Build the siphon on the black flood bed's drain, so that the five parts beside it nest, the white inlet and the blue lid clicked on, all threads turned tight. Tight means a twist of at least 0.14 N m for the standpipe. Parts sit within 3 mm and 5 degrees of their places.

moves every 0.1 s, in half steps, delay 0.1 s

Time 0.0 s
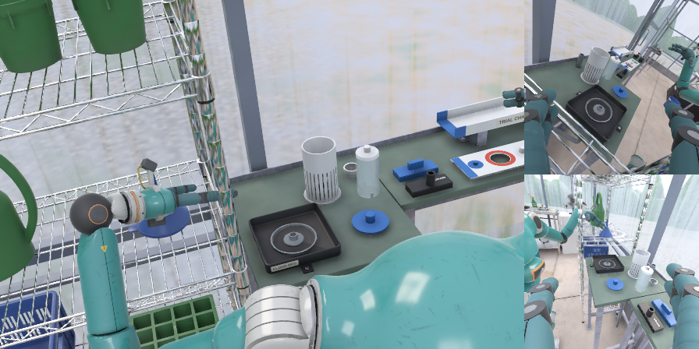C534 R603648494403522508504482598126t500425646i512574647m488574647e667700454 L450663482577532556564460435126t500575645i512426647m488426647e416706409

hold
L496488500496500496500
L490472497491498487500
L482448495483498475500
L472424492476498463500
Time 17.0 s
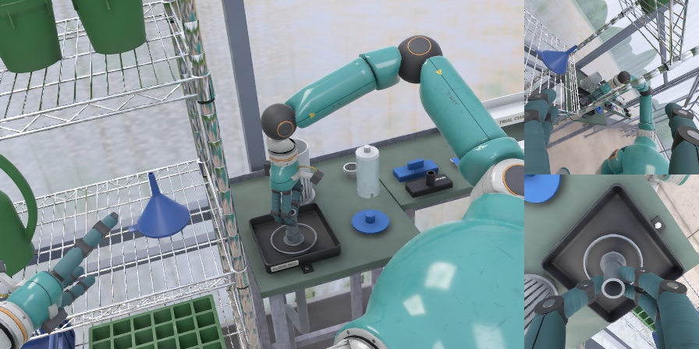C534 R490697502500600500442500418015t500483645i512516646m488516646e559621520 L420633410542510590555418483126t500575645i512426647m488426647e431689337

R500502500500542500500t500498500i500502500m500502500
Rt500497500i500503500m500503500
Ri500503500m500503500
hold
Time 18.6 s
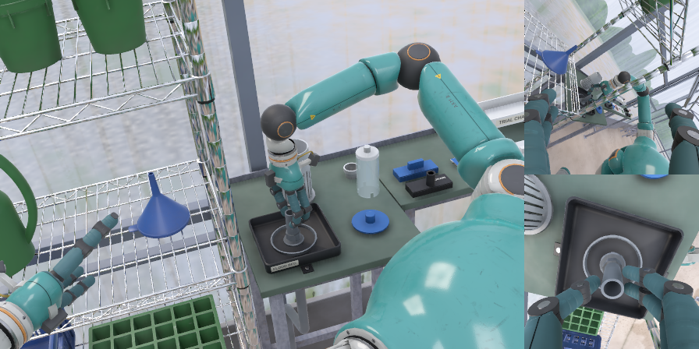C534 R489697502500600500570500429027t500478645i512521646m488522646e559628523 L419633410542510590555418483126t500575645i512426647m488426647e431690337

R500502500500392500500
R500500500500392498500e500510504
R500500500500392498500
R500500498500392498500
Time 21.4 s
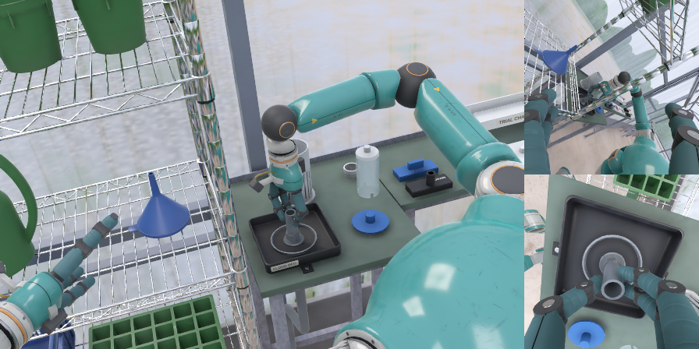C534 R489697502500600499462500593015t500483645i512515646m488516647e559638527 L419633410542510590555418483126t500575645i512426647m488426647e431690337

R500500502500610502500t500510496i500493497
R500500500500612500500t500511496i500492497
R500500500500612500500t500513495i500491497m500490496e500486496
R500498500500610502500t500514494i500490496m500489495
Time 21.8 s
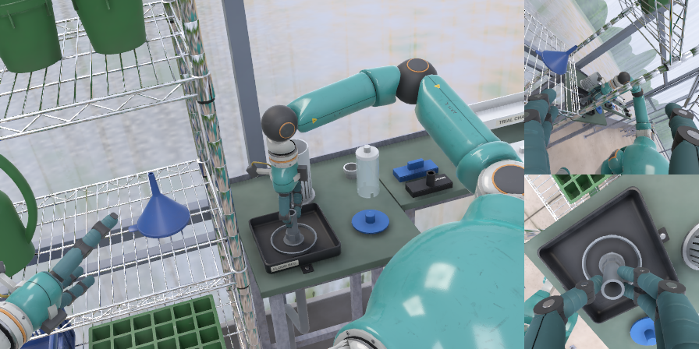C534 R489698502500600500542500591015t500483645i512515646m488516647e559635526 L419633410542510590555418483126t500575645i512426647m488426647e431690337

R502500500500610502500t500513495i500491497m500490496e500482494
R502500500500610500500t500510496i500493497m500492497
R500498500500610500500t500511496m500491497
R500498500500610500500t500513495i500491497m500490496
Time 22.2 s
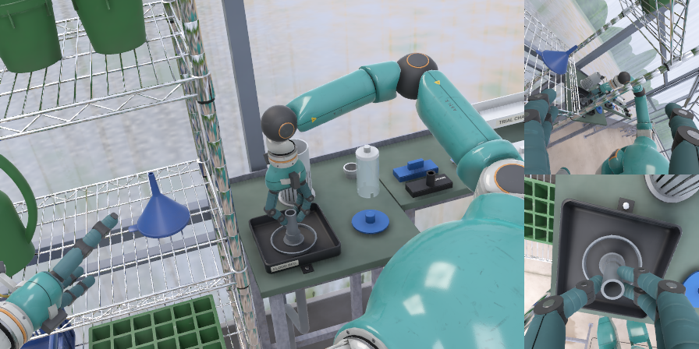C534 R489698502500600500595500532015t500483645i512515646m488515646e559632525 L419633410542510590555418483126t500575645i512426647m488426647e431690337

R502498500500610502500t500511496i500493498m500491497e500480492
R500500500500610502500m500492497
R500498500502610500500
R500498500500612500500
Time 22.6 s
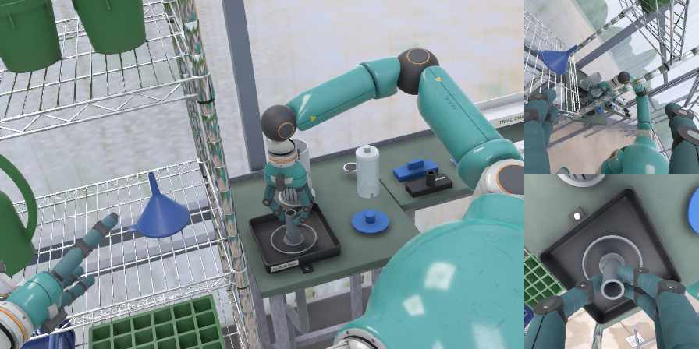C534 R489698502500600500588500453015t500483645i512515646m488515646e559629524 L419633410542510590555418483126t500575645i512426647m488426647e431690337

R500500500500612502500e502480492
R500500500500610502500
R500498498502610500500t500510496m500491497
R500498498500610500500i500493497
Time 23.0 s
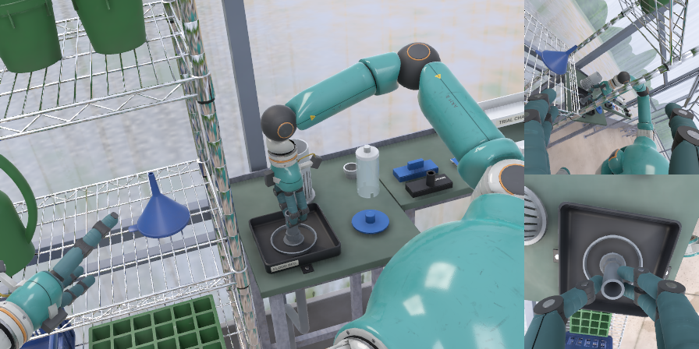C534 R489698502500600500526500403015t500483645i512515646m488516646e559626522 L419633410542510590555418483126t500575645i512426647m488426647e431690337

R500500500500610502500e501480490
R500500500500612502500t500511496i500492497
R500498500502608502500t500509497i500494498m500493498
R500498500502592500500t500503499i500498499m500498499
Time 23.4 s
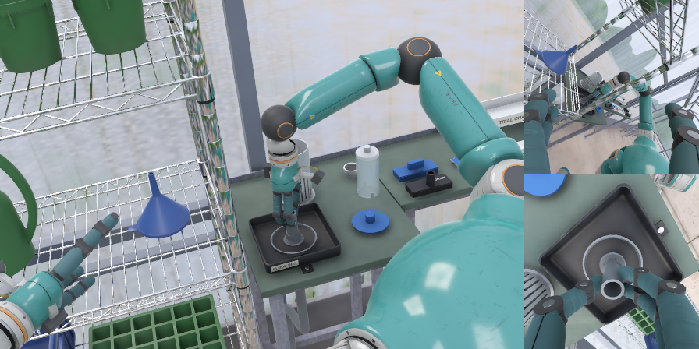C534 R490698502500600500447500415015t500483645i512515646m488515646e559622520 L419633410542510590555418483126t500575645i512426647m488426647e431690337

R500498500500572500500t500499500i500501500m500501500
R498500500500540500500t500498500i500502500m500502500
R500500500500514502500t500497500i500503500m500503500
R500500500t500497500i500503500m500503500
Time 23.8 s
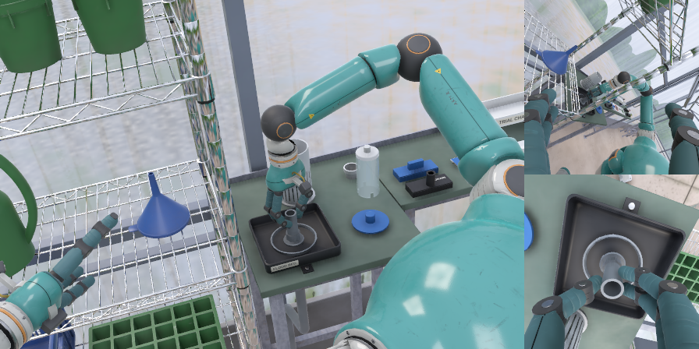C534 R489698502500600500416500445020t500480646i512516646m488517647e559620519 L419633410542510590555418483126t500575645i512426647m488426647e431690337

Ri500503500m500503500
R500500500500494498500i500503500
R500500500500472498500m500502500
R500500500500446500500i500502500
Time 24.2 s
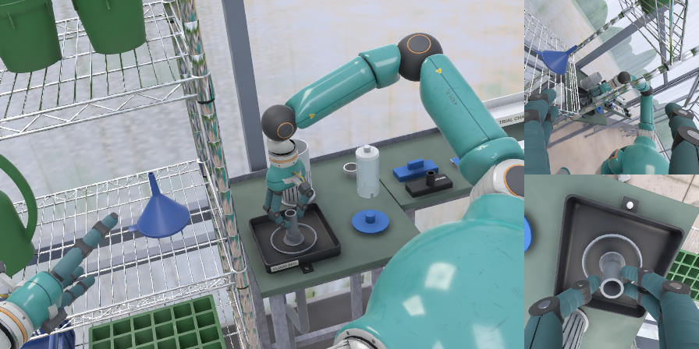C534 R489698502501600500419500442025t500478646i512520646m488520647e559621520 L419633410542510590555418483126t500575645i512426647m488426647e431690337

R500500502500418500500e502510506
R500502502500400498500
R500500500500392498500
R500500500500390498500
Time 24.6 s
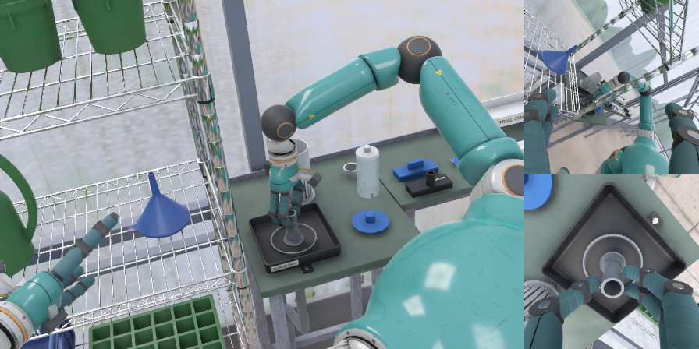C534 R489698502501600500469500405027t500478646i512521646m488521647e559624521 L419633410542510590555418483126t500575645i512426647m488426647e431690337

R500500500500390498500e500516508
R498500500498390498500
R498500500498390500500
R500502500500390500500e500514506
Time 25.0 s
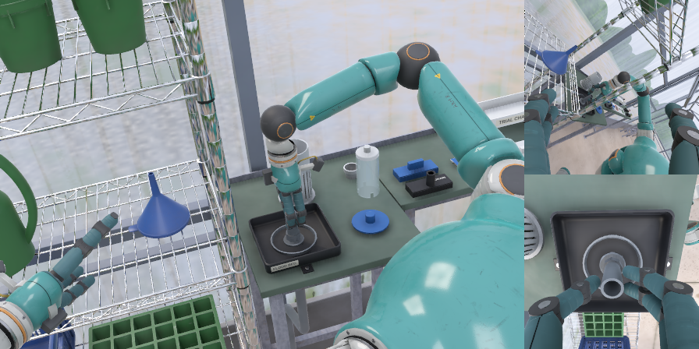C534 R489697502501600500548500412027t500478646i512521646m488521647e559628523 L419633410542510590555418483126t500575645i512426647m488426647e431690337

R500500498500390500500
R500500498500390498500
R500500500500390498500
R500500500500390500500e498512504
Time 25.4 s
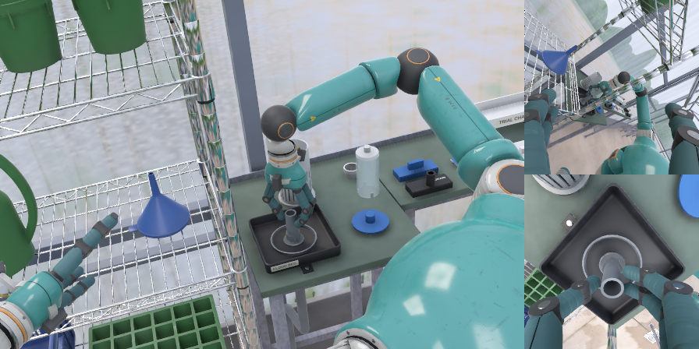C534 R489698502500600500597500474027t500478646i512521646m488521647e559631525 L419633410542510590555418483126t500575645i512426647m488426647e431690337

R500500500500390500500
R500500498500390498500
R500500498500390498500
R500500500500390498500e502510504
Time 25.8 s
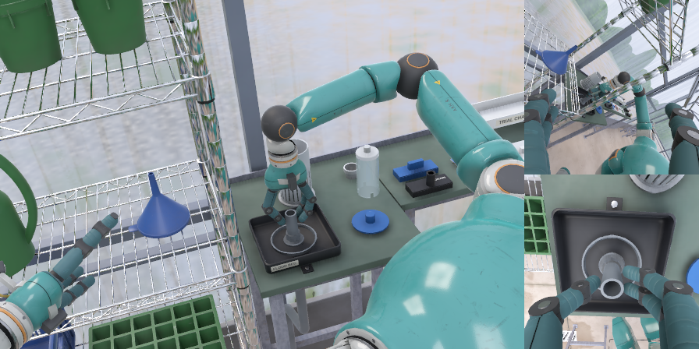C534 R489698502500600501585500552027t500478646i512521646m488521647e559635526 L419633410542510590555418483126t500575645i512426647m488426647e431689337

R500500500498388500500
R502500498498390500500
R502502500500390498500e502512504
R500500500500390498500
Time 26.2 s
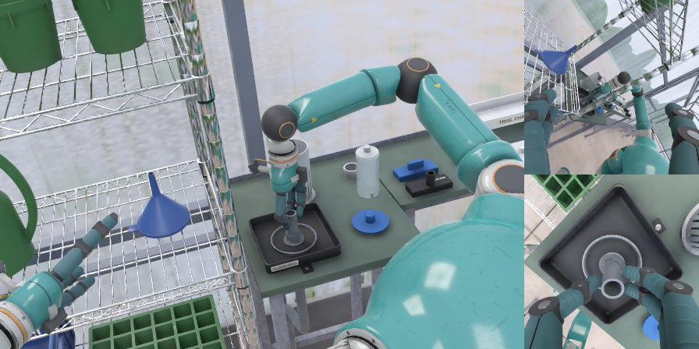C534 R489698502499600500520500598027t500478646i512521646m488521647e559637527 L419633410542510590555418483126t500575645i512426647m488426647e431690337

R500500500500390498500
R500500500500390500500e502512504
R500500500500390500500
R500500500500388500500t500505500i500496500m500496500
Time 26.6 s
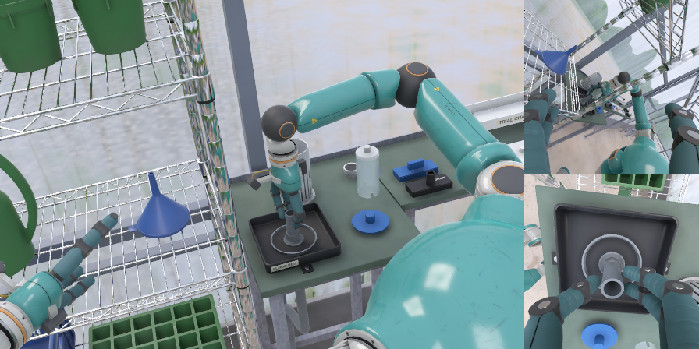C534 R489698502500600500442500582027t500478646i512521646m488521647e559640528 L419633410542510590555418483126t500575645i512426647m488426647e431690337

R502500500500388498500t500506500m500495500e500506502
R502500500500392498500i500496500m500495500
R500500502500408498500i500496500m500495500
R498504502500434498500t500501499i500496500m500499500
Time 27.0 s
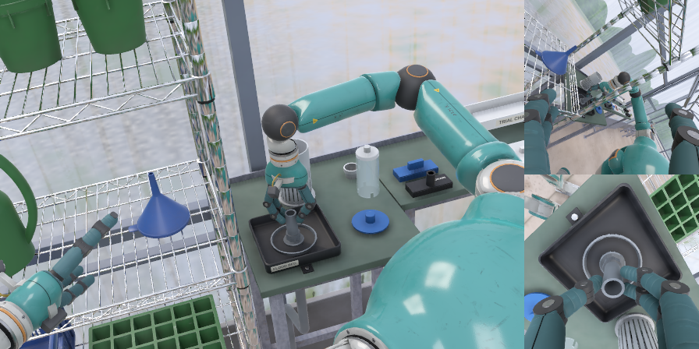C534 R490697502500600500401500516019t500482646i512518646m488517647e559642528 L419633410542510590555418483126t500575645i512426647m488426647e431689337

R498500500498486500500t500502499i500501500
R500500500500540500500t500508497i500497498m500496498
R500500500500580502500t500513496i500494498m500492497
R500500498500600502500t500511496e502484498 Le498500500
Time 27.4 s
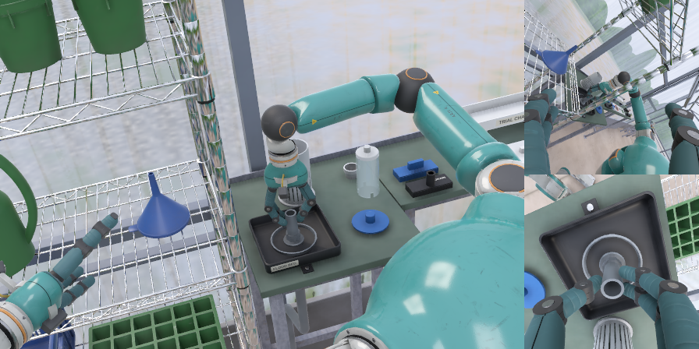C534 R490698502500600500402500518017t500482646i512516646m488516646e559642528 L419633410542510590555418483126t500575645i512426647m488426647e431689337

R498500498500610502500t500512496i500493498
R498500500500610500500
R498500500500610500500t500512495i500492497m500492497
R498500500502610502500t500513495i500491497m500491497e502484496
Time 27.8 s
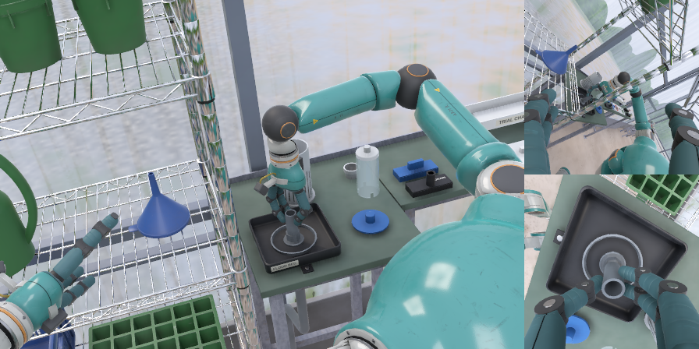C534 R490698502500600499444501583016t500483646i512516646m488516646e559640527 L419633410542510590555418483126t500575645i512426647m488426647e431689337

R498500500502612502500t500515494i500490496m500490496
R498500502500612502500m500489496
R498500502500610500500t500513495i500491497m500491497e502484496
R498498502500610500500t500511496i500493498m500492498
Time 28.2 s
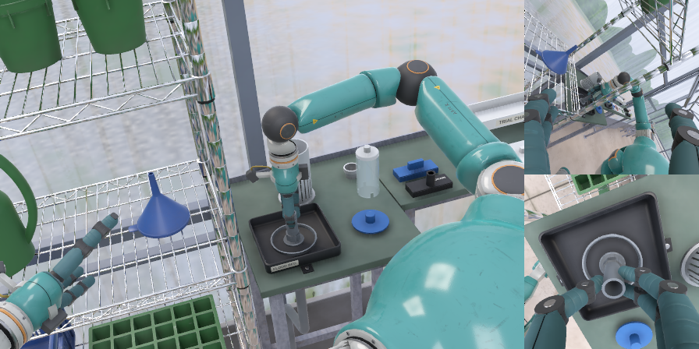C534 R489698502499600500523500597015t500483645i512516646m488515646e559636527 L419633410542510590555418483126t500575645i512426647m488426647e431689337

R498498502500610500500t500513495i500491497m500491497
R500500502500612502500t500515494i500490496m500490496
R500500502502612502500i500489496m500489496e500482494
R500500502502610500500
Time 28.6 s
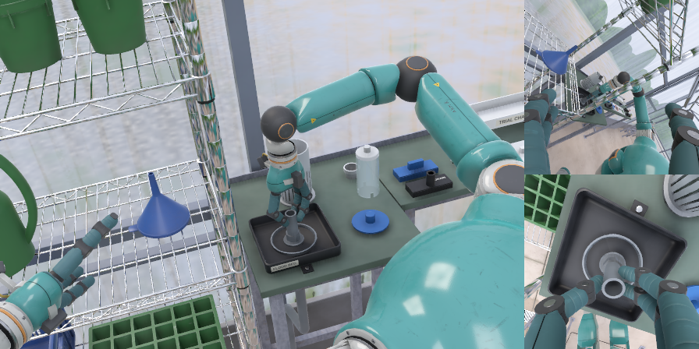C534 R489698502499600500587501550015t500483646i512516646m488515646e559634526 L419633410542510590555418483126t500575645i512426647m488426647e431689337

R502498502500610500500
R502498502500610502500e504482494
R502500502500610502500
R502498500500610500500
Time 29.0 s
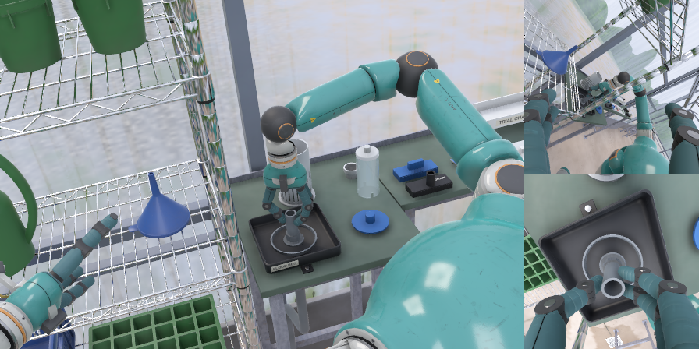C534 R489698502500600500596501472015t500483646i512516646m488515646e559630524 L419633410542510590555418483126t500575645i512426647m488426647e431690337

R502498500500610500500
R502500500500610500500e498482492
R502498500500610500500
R502498500500612500500
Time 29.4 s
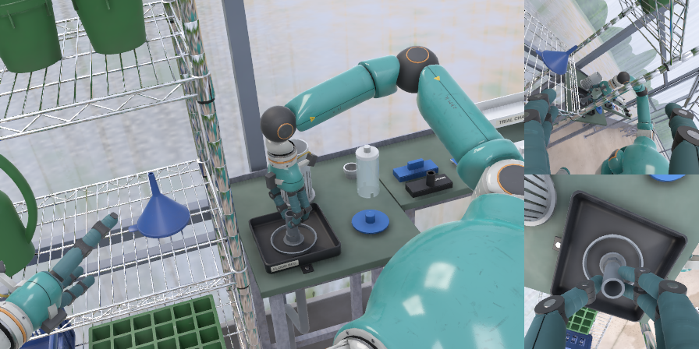C534 R489698502500600500545500411015t500483646i512516646m488515646e559627523 L419633410542510590555418483126t500575645i512426647m488426647e431689337

R502500498500610502500t500513495i500492497m500491497e501478490
R502500498502610502500t500515494i500490497
R502498498500610500500t500511496i500493498m500493498
R502498498500608500500t500508497i500495498m500495498
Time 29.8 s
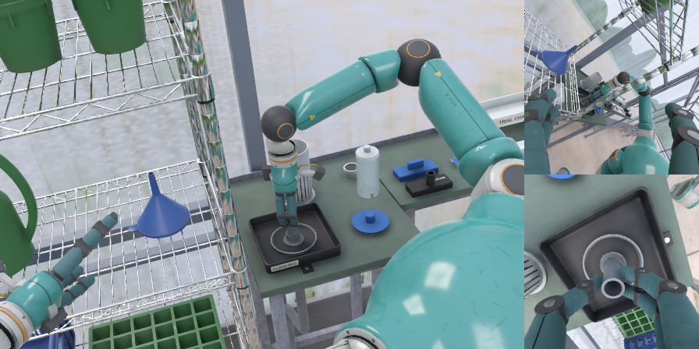C534 R489698502500600500466500406015t500483646i512516646m488515646e559623521 L419633410542510590555418483126t500575645i512426647m488426647e431689337

R500500498500592502500t500503499i500498499m500498499
R500500498500572502500t500499500i500501500m500501500
R500498498500542500500t500498500i500502500m500502500e498488492
Rt500498500i500504500m500503500
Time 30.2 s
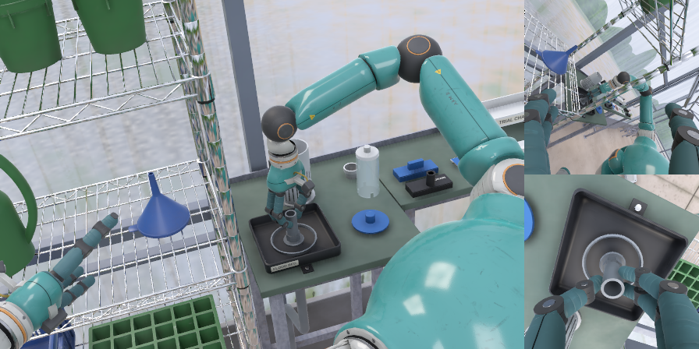C534 R490698502500600500418500443018t500481646i512516646m488516647e559621520 L419633410542510590555418483126t500575645i512426647m488426647e431690337

Rt500497500i500504500m500504500
hold
Rt500498499i500501500
hold
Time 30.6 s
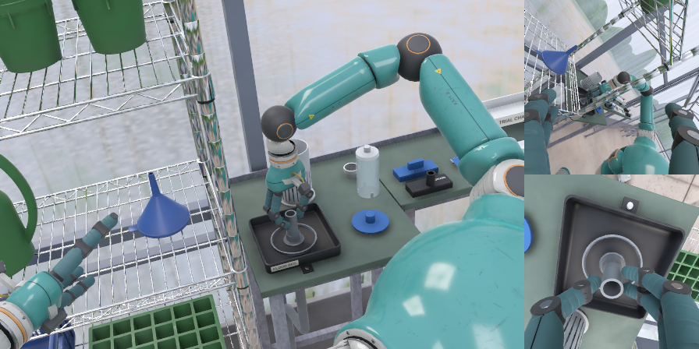C534 R490698502500600500416500445025t500478646i512520646m488520647e559620519 L419633410542510590555418483126t500575645i512426647m488426647e431690337

R500500502500502500500i500501500m500501500
R500500500500498500500
R500500500500474500500
R500502500500444500500
